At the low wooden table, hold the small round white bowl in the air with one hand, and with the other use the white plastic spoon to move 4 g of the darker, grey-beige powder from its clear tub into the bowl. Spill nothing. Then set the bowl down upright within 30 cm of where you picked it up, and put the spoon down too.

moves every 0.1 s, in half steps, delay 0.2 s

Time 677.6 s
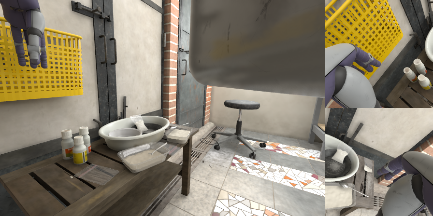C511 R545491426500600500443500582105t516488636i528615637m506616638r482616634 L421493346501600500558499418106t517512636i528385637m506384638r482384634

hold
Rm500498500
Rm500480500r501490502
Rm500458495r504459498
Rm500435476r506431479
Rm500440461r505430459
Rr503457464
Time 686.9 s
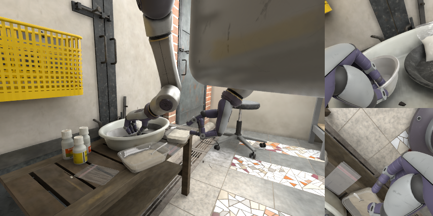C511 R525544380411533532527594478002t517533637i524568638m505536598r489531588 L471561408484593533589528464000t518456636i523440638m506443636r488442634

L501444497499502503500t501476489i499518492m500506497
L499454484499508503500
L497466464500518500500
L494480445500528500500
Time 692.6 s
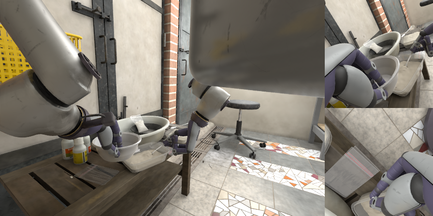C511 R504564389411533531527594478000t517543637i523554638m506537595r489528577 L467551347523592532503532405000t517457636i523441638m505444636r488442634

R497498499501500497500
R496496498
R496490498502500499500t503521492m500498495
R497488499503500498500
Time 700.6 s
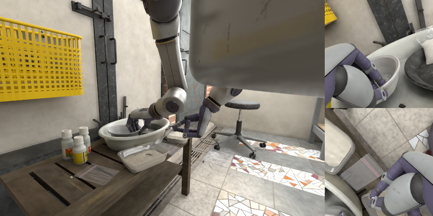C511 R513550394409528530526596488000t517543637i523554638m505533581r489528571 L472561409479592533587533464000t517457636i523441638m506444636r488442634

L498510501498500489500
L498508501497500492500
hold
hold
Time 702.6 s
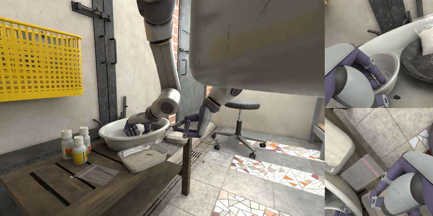C511 R513550394409528530526596488000t517543637i523554638m505533581r489528571 L472566409489595530590523463021t517467637i524430638m506431637r486429634

R495504496497500499500 L499500498
R489508493496502498500 L497500499501500497500
R480512491494504499500 L496500498500500496500t499501500
R474518488490506499500 L494500499498500497500t499500500
R471522488489506497500 L493498497498500497500
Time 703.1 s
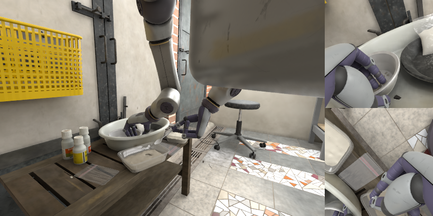C511 R512551393409529530527595487000t517543637i523554638m505533581r489528571 L472566409489595530590522463022t517468637i524430638m506430637r486429634

R475522490492504498500 L493496497500500496500
R481524493 L496492498500500496500
R487526494499502498500 L502486496
R492526495 L507478496
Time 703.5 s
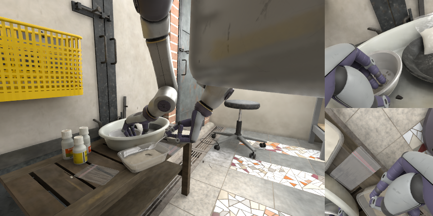C511 R506555391411532531527594479000t517543637i523554638m505533581r489528571 L471565408492595529591519463022t516468637i524430638m506430637r486429634

R495522496 L508470497
R497518499 L506460499
R497516499 L503452498
R500512500 L502460499
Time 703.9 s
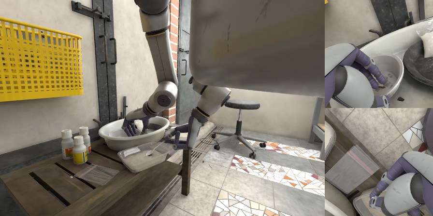C511 R504561390411533532527594478000t517543637i523554638m506533581r489528571 L472561407493595529591518463022t516468637i524430638m505430637r486429634

R500508500 L500472500
L500486500
hold
hold
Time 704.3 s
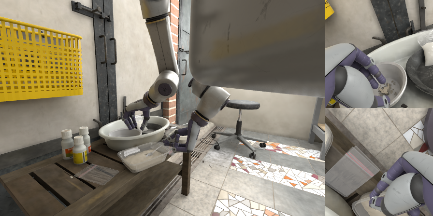C511 R504564390411533532527594478000t517543637i523554638m506533581r489528571 L473552407493595529591518463022t516468637i524430638m505430637r486429634

hold
L500500500
hold
hold
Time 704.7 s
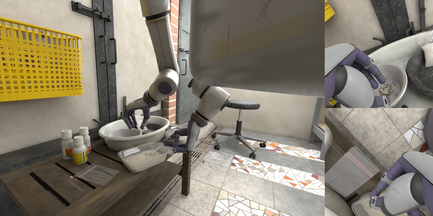C511 R504564389411533532527594478000t517543637i523554638m506533581r489528571 L473552407493595529591518463022t516468637i524430638m506430637r486429634

hold
hold
Rt505514495i499487494m500499498 L496490493
Rt501503499i500497499m500500499 L490480485
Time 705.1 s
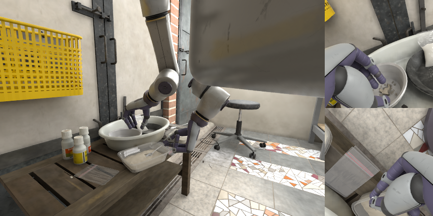C511 R504564389411533532527594478000t517543637i523554638m505533581r489528571 L473552407493595529591518463022t516468637i524430638m506430637r486429634

Rt500499500i500501500m500501500 L483468477
Rt500499500i500501500m500500499 L480460468500502500500
Rt500498500i500502500m500500499 L483458458501506502500
Rt500498500 L488462451499508503500
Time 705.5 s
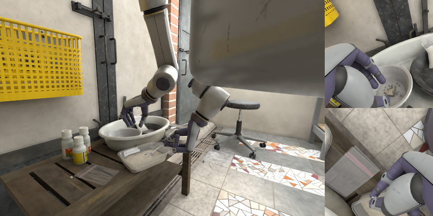C511 R504564389411533532527594478000t517542637i523556638m505533582r489528571 L471547404493595529591518463022t516468637i524430638m506430637r486429634

Rt500493499i501508499m500500503r500500505 L492466446500510504500
Rt500491500i501511500m500502506r500501510 L494468442503512505500
R503500501t500494500m500502511r500501510 L497468443503514505500
R506498499m500503510r500502510 L497468443502512503500
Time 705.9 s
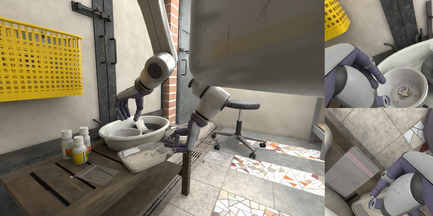C511 R504564389411533532527594478000t517539637i523558638m506533582r489528572 L468539394493595530588520458022t516468637i524430638m505430637r486429634

R511496495m500502508r500502508 L495470444502512503500
R517492494t499501500m500501507 L495470444501512506500
R522488493r500501504 L495470444501512506500
R522480493 L496470446502512503500
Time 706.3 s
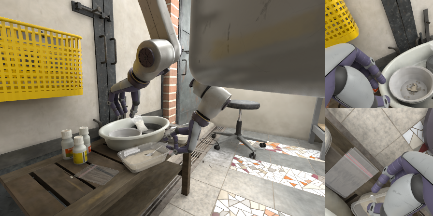C511 R505563389411533532527594479002t517533637i524568638m506536593r489530584 L467531381494594533583523449022t516468637i524430638m505430637r486429634

R522468491 L497478457502510503500
R524454492 L497484473502506503500
R524442492498498501500 L499492487
R525432491 L500498496500502500500
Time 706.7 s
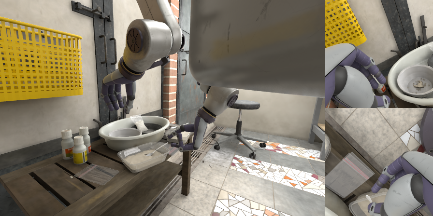C511 R510559387411533532527594478002t516534637i524568638m505536598r489531588 L466525370493593535577527443022t516468637i524430638m506430637r486429634

R522424491 L500502500
R521420492
R515436493
R511458495
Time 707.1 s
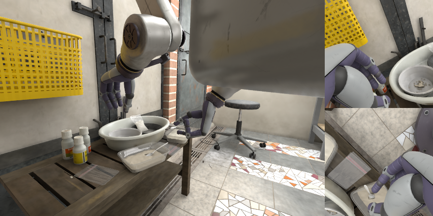C511 R515544386411533532527594478002t516534637i524568638m506536598r489531588 L466524368493593536576528441022t516468637i524430638m506430637r486429634

R505478497
R502492499
hold
hold
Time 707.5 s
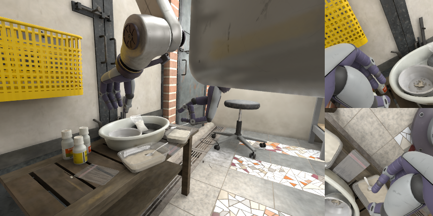C511 R518534385411533531527594478002t516534637i524568638m506536598r489531588 L466524368493593536576528441022t516468637i524430638m505430637r486429634

hold
hold
hold
hold
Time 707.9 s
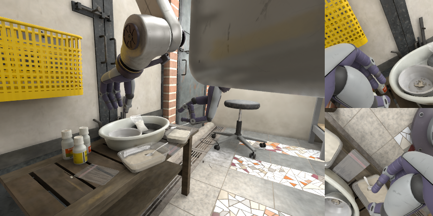C511 R518533385411533531527594478002t516534637i524568638m505536598r489531588 L466524368493593536576528441022t516468637i524430638m505430637r486429634

hold
hold
hold
hold
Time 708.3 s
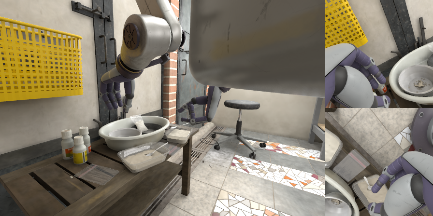C511 R518533385411533531527594478002t516534637i524568638m505536598r489531588 L466524368493593536576528441022t516468637i524430638m505430637r486429634

done
